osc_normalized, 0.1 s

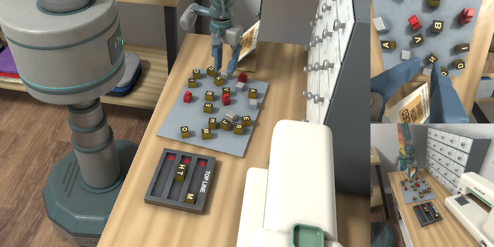R 488 -36 827, 0 -1 -100, -90 44 -1, 28. Camera 489 -1059 1581, -8 71 -70, 100 9 -2

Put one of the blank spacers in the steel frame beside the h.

[0.003, 0.051, -0.017, 0.000, 0.000, 0.000, 0.38]
